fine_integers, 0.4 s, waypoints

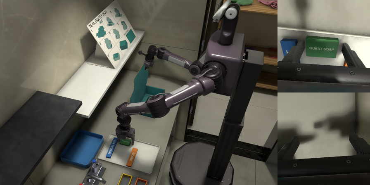R 612 -270 101, 27 3 -96, 2 -100 -3, 110. L 501 372 18, 0 0 -100, -100 -7 0, 82. Base. Camera 52 1225 1276, 29 -69 -66, -93 -37 -2
61178,-26973,10106,-30800,-231,-4236,10978,50083,37178,1815,22981,-21378,-42,8174,0,0,0

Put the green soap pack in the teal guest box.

61174,-26952,10095,-30793,-230,-4228,10978,50110,37201,1816,22976,-21369,-40,6274,0,-10,-1
